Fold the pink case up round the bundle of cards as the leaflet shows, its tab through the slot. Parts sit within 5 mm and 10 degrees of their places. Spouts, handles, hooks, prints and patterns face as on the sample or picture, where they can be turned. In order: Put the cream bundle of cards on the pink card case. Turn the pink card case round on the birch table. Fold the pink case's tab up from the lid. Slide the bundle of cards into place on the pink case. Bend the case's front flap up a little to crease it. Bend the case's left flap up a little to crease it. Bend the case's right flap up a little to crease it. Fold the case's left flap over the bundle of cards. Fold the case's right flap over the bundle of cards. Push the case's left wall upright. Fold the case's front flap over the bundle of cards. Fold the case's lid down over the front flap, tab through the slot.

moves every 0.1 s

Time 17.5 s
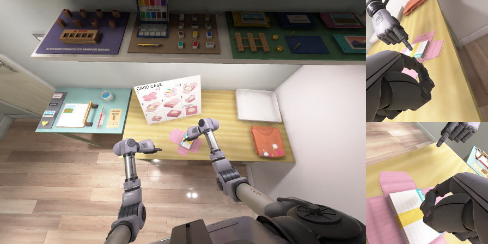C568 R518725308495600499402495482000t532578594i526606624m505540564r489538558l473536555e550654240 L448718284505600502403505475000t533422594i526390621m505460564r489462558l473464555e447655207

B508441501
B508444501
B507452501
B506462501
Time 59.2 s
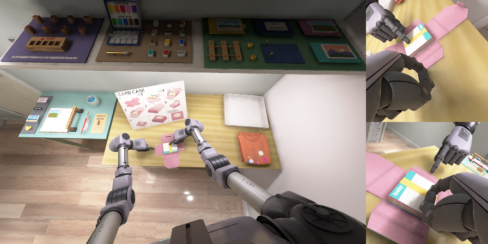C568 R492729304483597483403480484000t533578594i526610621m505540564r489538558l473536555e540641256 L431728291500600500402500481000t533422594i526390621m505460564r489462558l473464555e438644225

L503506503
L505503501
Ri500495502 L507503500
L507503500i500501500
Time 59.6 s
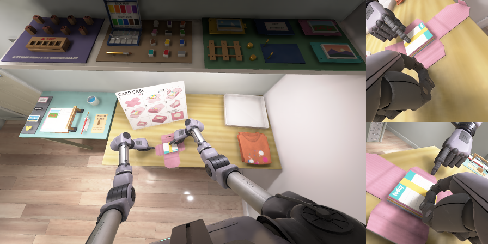C568 R492729304483597483403480484000t533578594i526610621m505540564r489538558l473536555e540641256 L432728292501600500402501481000t533422594i526391622m505460564r489462558l473464555e439644227

L506503500501500497500
L505502500501499494500i500498499
L504500500501499493500i500497499
L504496500502500494500i501494498
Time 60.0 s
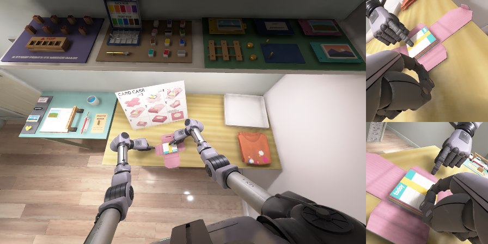C568 R492729304483597483403481484000t533578594i527611621m505540564r489538558l473536555e540641256 L433728292509600501402509481000t533422594i526396623m505460564r489462558l473464555e436643228

Ri499492503 L506493501502500495500i501492498
L508492501i501491497
L510493501500500497500i501490497
R503505498 L509494501i501491497
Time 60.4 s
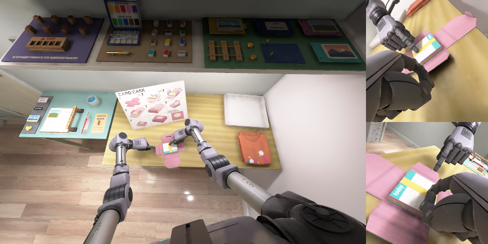C568 R492729304483597483403481484000t533578594i527611621m505540564r489538558l473536555e540641256 L435725292514599503403514481000t533422594i526396623m505460564r489462558l473464555e436643227

L496499498499499504500i501490497
L482504495498499509500i501493497
L484503496499500508500
Ri499491503 Li500501500
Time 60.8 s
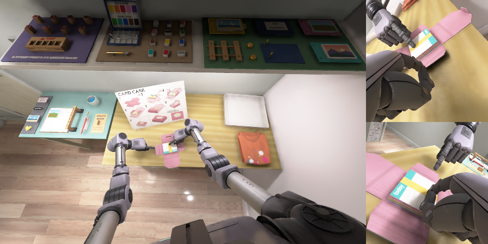C568 R492729304484597483403481484000t533578594i527611621m505540564r489538558l473536555e540641256 L431725291506600501402506481000t533422594i527384619m505460564r489462558l473464555e436644225

Li499505502
hold
Ri499490503 L503499500
L516493503500500498500
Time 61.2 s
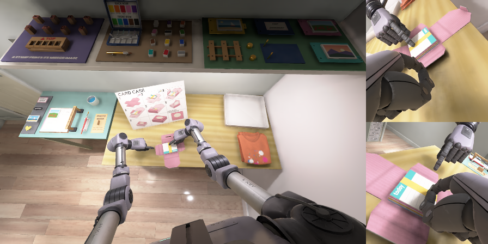C568 R492729304484597483403481484000t533578594i527611621m505540564r489538558l473536555e540641256 L431725291505600502402505481000t533422594i527389621m505460564r489462558l473464555e436644225

L530488505500500496500i500501500
L540492507500500496500
L542500507500500496500
Ri499490503 L537507507501500496500
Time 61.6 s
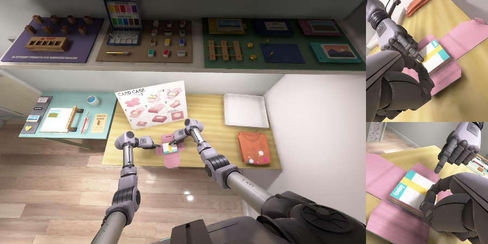C568 R492729304484597483403481484000t533578594i527611621m505540564r489538558l473536555e540641256 L446722294510599502402510481000t533422594i526390621m505460564r489462558l473464555e445646224

L529512505501501496500
L514516501
R502504498 L503516498
R497496497 L498512497
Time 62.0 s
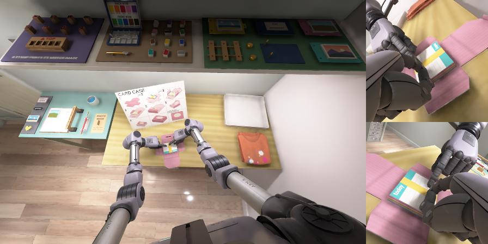C568 R492729304484597483403481484000t533578594i526610621m505540564r489538558l473536555e540641256 L454728296514599503403514482000t533422594i527388620m505460564r489462558l473464555e448645228

R497488497i499490503
R514486499503499497500i499493502 Li500502501
R534488503505499496500i500505499 Li499506503
R545492505505500496500i501508498
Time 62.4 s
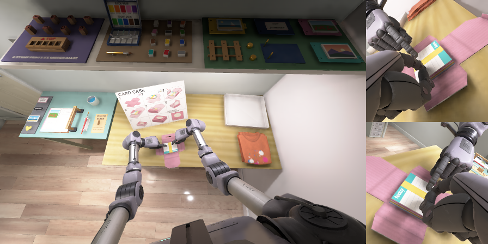C568 R497723304487598487403485483000t533578594i526602624m505540564r489538558l473536555e542645248 L453728296515599503403516482000t533422594i527385619m505460564r489462558l473464555e447644229

R547496506505500496500i501508498 Li499507504
R547500505505499496500 Li499506503
R545504504505499496500i500502499 Li499508503
R534511503506500496500 Li499509503
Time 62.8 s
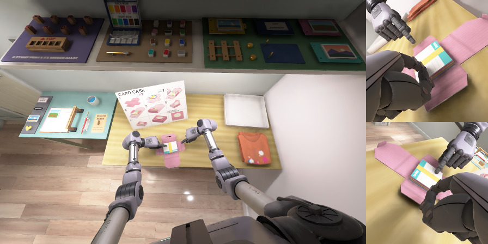C568 R517723307493600494402492482000t533578594i526609622m505540564r489538558l473536555e553648244 L453728296516599503403516482000t533422594i527386620m505460564r489462558l473464555e447644229

R521517502505500496500 Li499509503
R509513500 Li499509503
R503504500501500499500 Li499510504
hold
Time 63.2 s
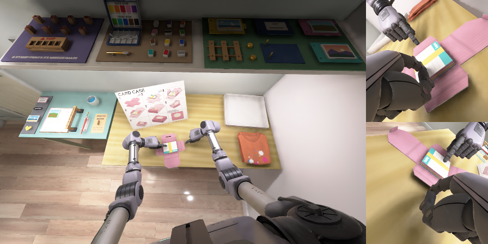C568 R523727308497600499402497481000t533578594i526610621m505540564r489538558l473536555e556648243 L454728296516599503403516482000t533422594i527387620m505460564r489462558l473464555e447644229

Li499511504
hold
Li499511504
Li499512504
R499501499
Li499512504
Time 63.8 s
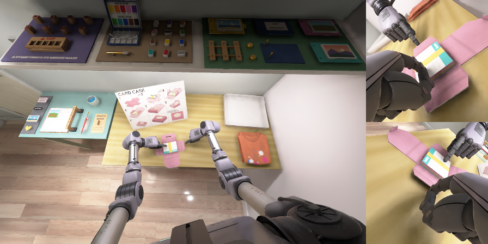C568 R522728308497600499402497481000t533578594i526610621m505540564r489538558l473536555e556648243 L454728296516599503403517482000t533422594i527388621m505460564r489462558l473464555e447644229

Li499513504
R500500500
Li499513504
R500503499499500504500 Li499513504
R500510499498500512500 Li499514504
R499514500497500517500
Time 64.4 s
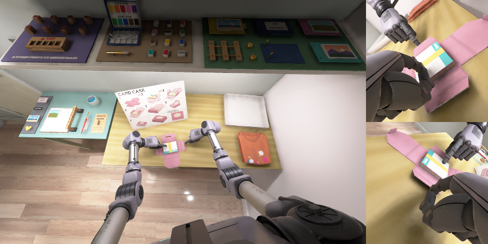C568 R522730308489599498402489481000t533578594i526610621m505540564r489538558l473536555e558648246 L454728296516599503403517482000t533422594i527389621m505460564r489462558l473464555e447644229

R497513499497500518500
R495510499497500515500
R494505498498500508500
R494500498500500504500 Li499514504
